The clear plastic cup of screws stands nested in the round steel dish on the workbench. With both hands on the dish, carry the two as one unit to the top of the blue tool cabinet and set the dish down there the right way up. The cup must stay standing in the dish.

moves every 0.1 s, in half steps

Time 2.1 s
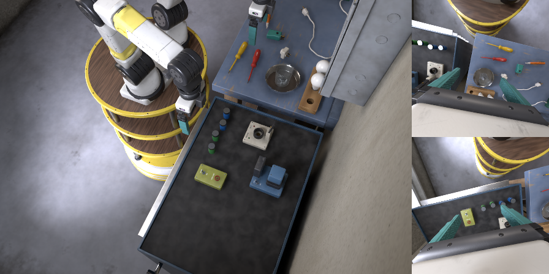C564 R475758395500600500541500591110e409687454 L532751479500600500541500591110e468688539

R498498502500500500495 L498498502500500500495
R507500510500500498500 L503502508498500498500
R520504523502500496483 L507508518496498498483
R537510542501500492500 L514514529494496496500
R554516559501502488479 L523524539490496495479
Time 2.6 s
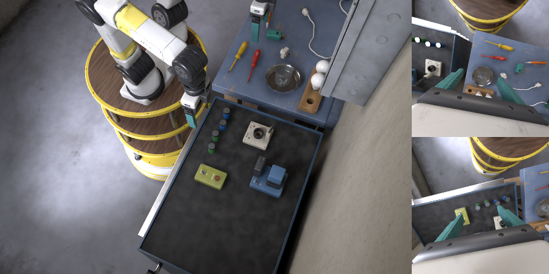C564 R481760401504600501541497591083e409687455 L535754483502600496539502592083e466688541

R565518568503502486500 L527532546488496493500
R567522570505500486487 L527536546487494491487
R567526570505500486500 L527538542487494491500
R567528570503502486488 L527542542488494493488
R567532568503502484500 L527544538488494493500
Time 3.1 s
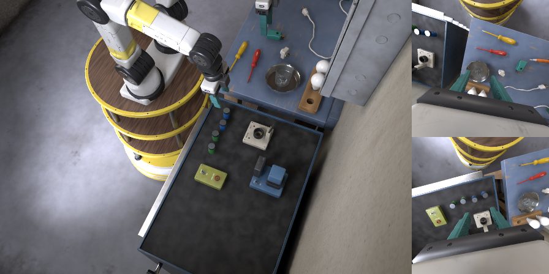C564 R500768421517598504542489590056e410687456 L543765495510598485535511593056e461687549

R566534566505500484487 L526546536487494491487
R566536566505500486500 L526548534487494491500
R566538564503502486488 L526550532488494493488
R566540562503502484500 L524552527488494493500
R564544562505500484489 L524554525487494491489
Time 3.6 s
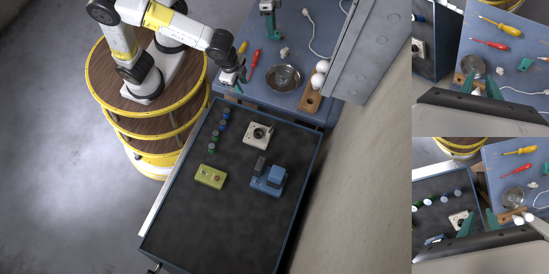C564 R519779438530595508540480589021e416687454 L551779503518595474531520593021e460687552

R564546560505500484500 L525554520487494491500
R564548556503502484500 L525556516488494493500
R562552554503502484500 L525558510488496493500
R561556550505500484500 L524558504487496491500
R561558542505500486500 L524556498487494491500
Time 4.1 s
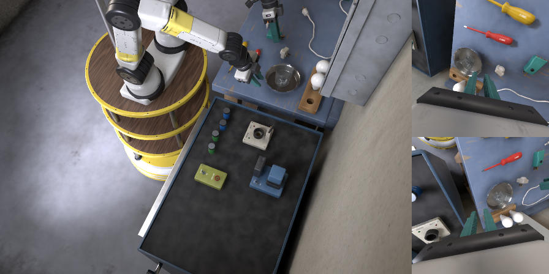C564 R535792452542590511538472588020e429689450 L558794506526590464528528592020e467689551

R558562536503502486500 L522554493488494493500
R546556527503502488500 L517546489490494493500
R531542516501500490500 L511532489494496494500
R516524507 L505516492
R506508502500500496500 L502504498498500498500
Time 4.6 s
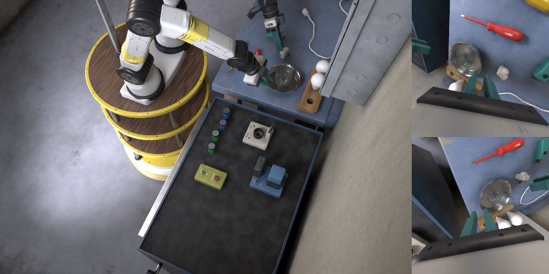C564 R547805459550585512536466587020e442693447 L563806504532585459526534590020e475691549

hold
hold
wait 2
L496498498
R496498500
L496498498
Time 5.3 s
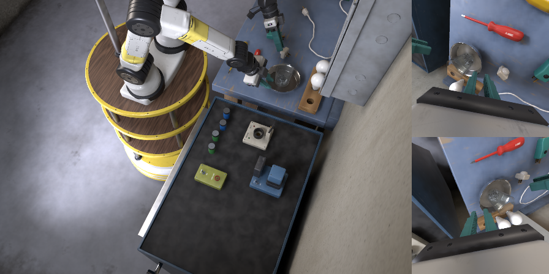C564 R547805459551585512536466587020e442693447 L562805504532585458526534590020e475691549

hold
hold
R498500500 L498500498
R504510502 L502510494
R514524503 L507524488
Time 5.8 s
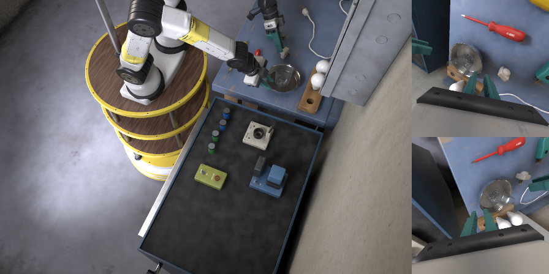C564 R548807459551585512536466587020e443694447 L563807502532585458526534590020e476691549

R524538504 L515538481
R529550508 L519548477
R533554510 L520554475
R531554508 L520554473
R524546506500500500500 L517546477
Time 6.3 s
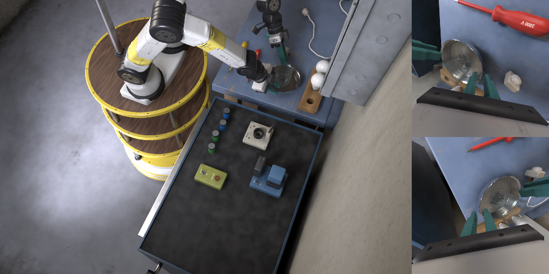C564 R556820461551585513536466587020e458701446 L568820496532585458526534590020e490697545

R520534507 L511534483
R514526505 L507524488
R510520503 L505518490
L502510494
R500502500
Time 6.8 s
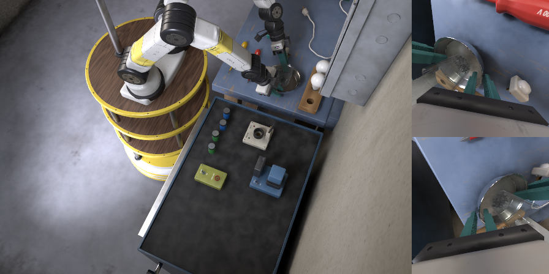C564 R560827462551585513536466587020e465705447 L571827493532585458526534590020e497701545

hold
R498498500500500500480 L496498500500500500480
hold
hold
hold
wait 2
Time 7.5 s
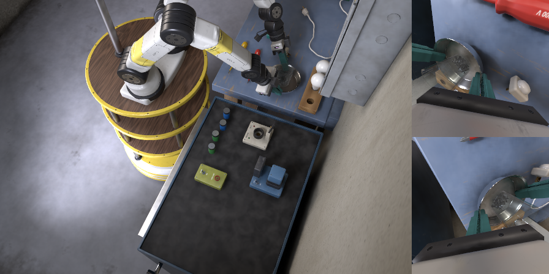C564 R560827463551585513535466587003e465705447 L571827493532585459526534590005e497701545

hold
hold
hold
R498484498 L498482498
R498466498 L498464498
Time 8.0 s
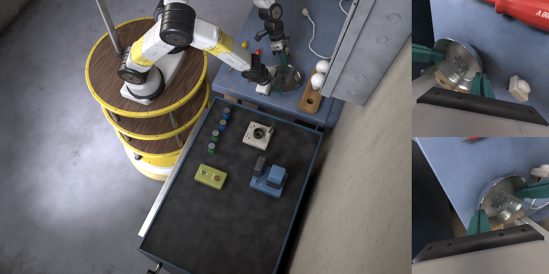C564 R560826462551585513535466587003e464704447 L571826493532586459526533591005e496701544

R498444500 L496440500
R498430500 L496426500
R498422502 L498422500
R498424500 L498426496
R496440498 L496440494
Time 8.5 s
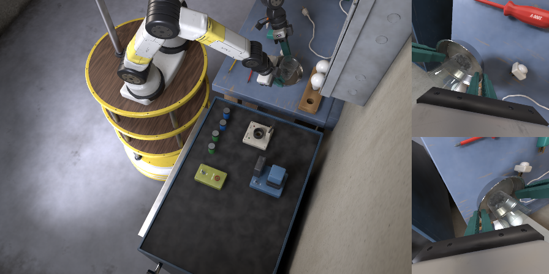C564 R560808462551585512536466587009e454698449 L570808493532585458526534590011e483694542

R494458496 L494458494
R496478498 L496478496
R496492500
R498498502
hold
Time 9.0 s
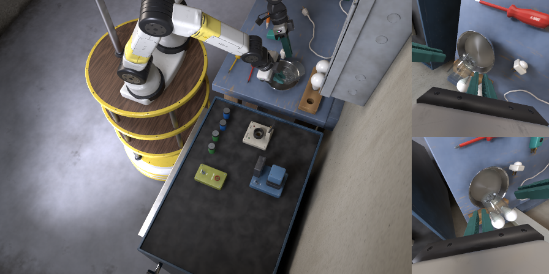C564 R559802461551585512536466587000e450696449 L570803492532585458526534590001e480692543

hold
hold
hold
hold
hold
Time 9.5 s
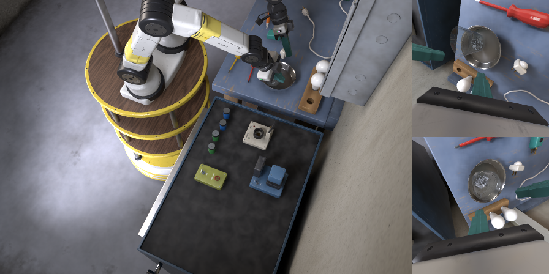C564 R559802461551585513536466587000e451696449 L570803492532585458526534590000e480692543

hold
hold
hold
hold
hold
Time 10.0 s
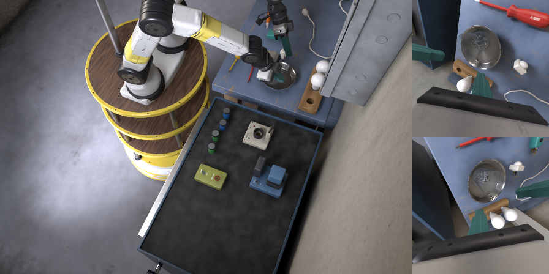C564 R559803461551585513536466587000e451696449 L570803492532585458526534590000e480692543

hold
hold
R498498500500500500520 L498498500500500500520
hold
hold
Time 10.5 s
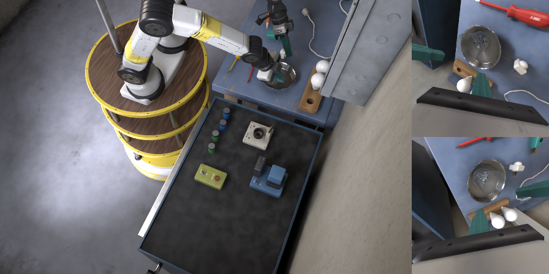C564 R559802461551585513536466587001e451696449 L570803492532585458526534590008e480692543

hold
hold
hold
R496502500 L494500504
R488514501500496500500 L485508517
R482530503500490500500 L476518530
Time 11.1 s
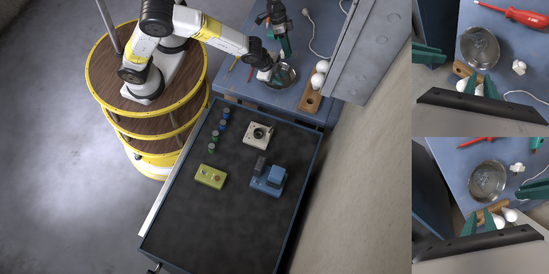C564 R558804462550585513535466587020e451696448 L569804494532585458526534590020e480692543

R478546505500484498500 L467532540
R480558507500480498500 L467548540
R489564509500482500500 L483564521
R499564510500486500500 L500572500
R509554509 L509566485
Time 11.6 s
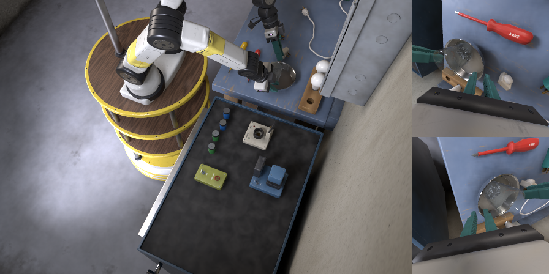C564 R555820463548585520521466592020e458703439 L564818500532585458526534590020e486695547

R513540511 L511550481
R513528509 L509534485
R508518505 L507520490
L502508494
R498500500
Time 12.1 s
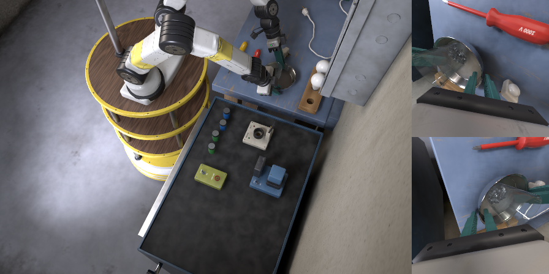C564 R559827465548585521520466592020e464707439 L567827497532585458526534590020e495700547

hold
R498498500500500500480 L498500500500500500480
hold
hold
hold
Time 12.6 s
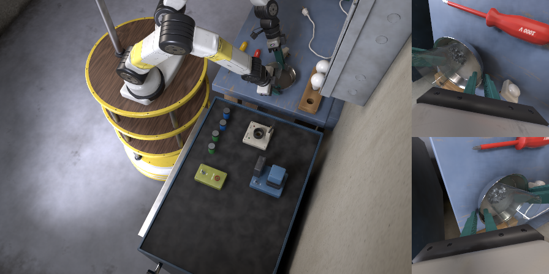C564 R559827465548585521520466592020e464707439 L567827497532585458526534590020e495700547

hold
hold
hold
hold
hold
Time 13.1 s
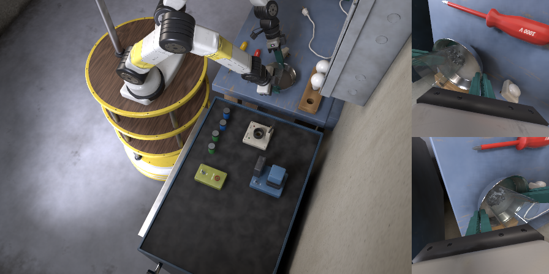C564 R559827465548585520520467592005e464707441 L566827496532585459526534590006e495700546

hold
R498482500 L498482502
R498464500 L498464502
R498442498 L498442500
R498428498 L498428500
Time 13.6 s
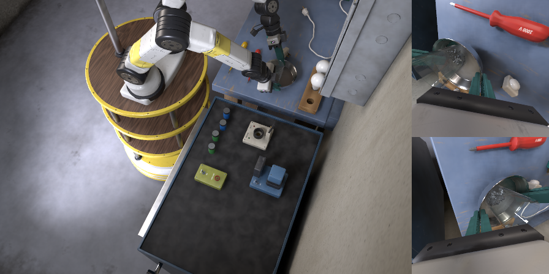C564 R558821466548586520520467592005e460704442 L566821497532586459526533590006e489697544

R498420496504500500500 L498420498
R498422496 L498424498
R496438494 L498438496
R496454494 L496456496
R496474494 L496476498
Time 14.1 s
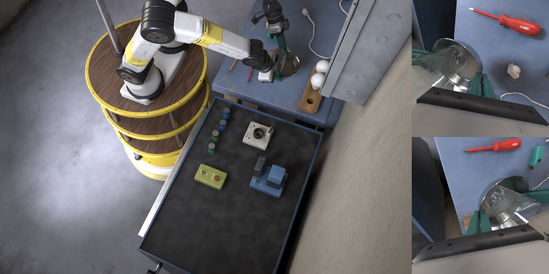C564 R558804465548586520520467592005e451698444 L566804496531586459526533591006e477691544

L498490500
hold
hold
hold
hold
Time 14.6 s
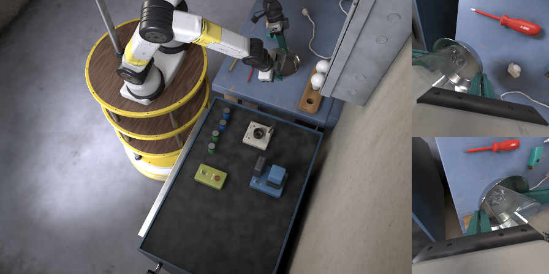C564 R558803464548586520520467592005e451698444 L566803495532586459526533591006e477691544

R498494498 L498494500
R496482494 L496484496
R489468489 L491470491
R481456479 L485456481
R474450468504502500500 L476450470498502498500
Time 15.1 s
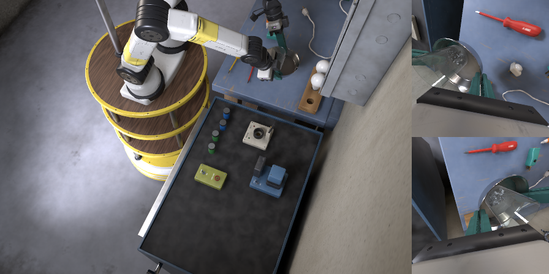C564 R556798462548585520520467592005e446696444 L564797493531586459526533591006e473690545

R463454454504504500500 L467456456
R454462443502504500500 L460464444496504500500
R445474431502506500500 L452476433496506500500
R435484422504506500500 L443486424498506500500
R430492416504508500500 L438494416498508500500
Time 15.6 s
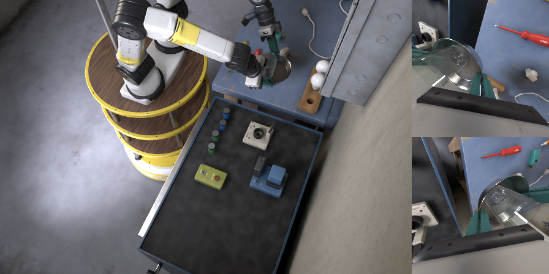C564 R543790446549585518524467591005e432692443 L553790477530586458530533590006e466688545

R428494414502508500500 L438496414496508500500
R428496414502510500500 L438498414496508500500
R426496415502510500500 L438498412496510500500
R426496413502510500500 L438500410496510500500
R428496412502510500500 L440498410496510500500
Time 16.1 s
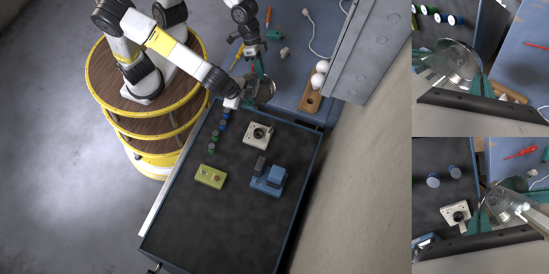C564 R526790425550585514530467589005e419689445 L538789455527586456537533587006e465688538

R430496412502510500500 L442498410498510500500
R430496412502512500500 L442498410498512500500
R430498412502512500500 L444500407496512502500
R432496410502512500500 L444500407496512502500e500510442
R434496410502512500500 L446498407496510500500
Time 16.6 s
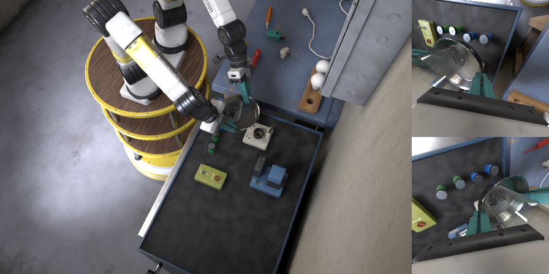C564 R508790400552585509540467586005e415689445 L523789429522586454546533583006e465690524

R434496410502512500500 L446498405496510500500
R436496410502512500500 L448500405496512502500
R438496410502512500500 L450500405496512502500
R440496410502512500500 L452498405496512500500
R440496408502512498500 L452498403496510500500
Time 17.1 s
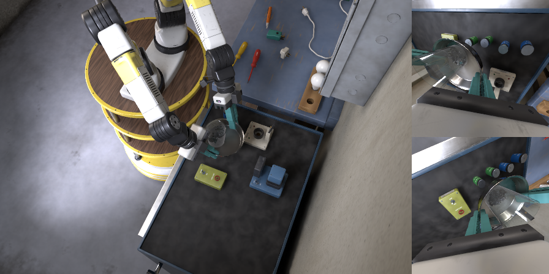C564 R490790372552585503549467580005e414691438 L508789399516586451555533577006e464695506

R440498408502512500500 L452500403496510500500
R440498410502510500500 L452500405496510502500
R442496410502510500500 L452498405496510502500
R442496410502510498500e492528442 L452498405496510500500
R442496410502510498500e490532441 L452498405496510500500
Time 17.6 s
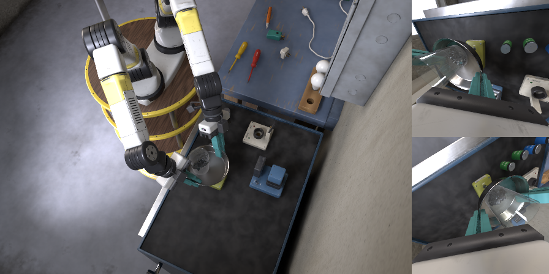C564 R476790349552585499556467576005e413697425 L496789374512586451561533572006e462705487

R442496410502510500500 L452500405496510502500
R446500413502508500500 L456504409496508502500
R449506419500508498500 L458508417496506502500
R455516431500506498500 L461518428496506502500
R462526442502506498500 L468530440496504502500
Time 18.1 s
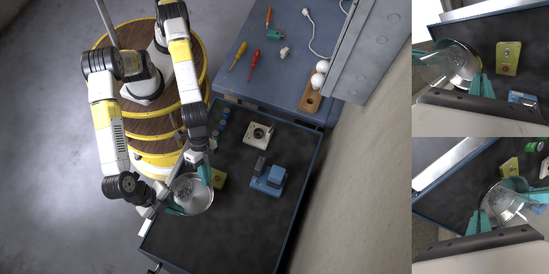C564 R461792324552585495561467571005e412707410 L482792347509586450567532567006e459722468

R471540454 L477544453496504502500
R478550465 L482554465
R484554477502502498500 L489558479
R489552489 L493556488
R494542496 L498546496
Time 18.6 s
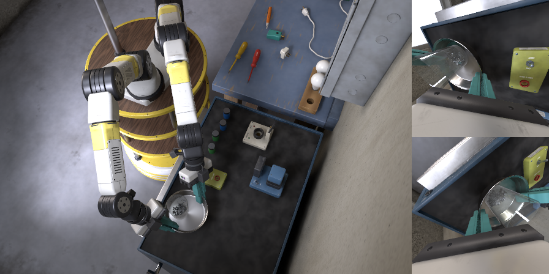C564 R456806314552585494563467570005e411715401 L478806337507586449568533566006e458734459

R498532500 L500534502
R498516502 L500518504
hold
hold
hold
R500498502 L502500504
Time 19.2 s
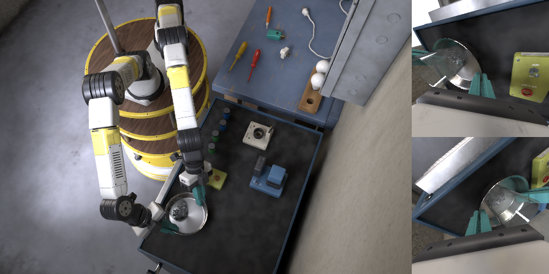C564 R455811314552585494563467570005e411717399 L477811337508586449568533566006e457735458

R500502502 L502506504
R500506502 L502508504
R498508504 L502510504
R498508504 L502510504
R498510504 L500512504
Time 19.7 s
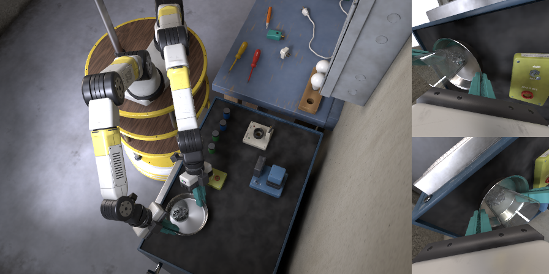C564 R455813314552585494563467570005e410718399 L478812337508586449568533565006e457736458

R498498502502500500500 L500498504500500500500
hold
L500498504498500502500
R500498504
hold
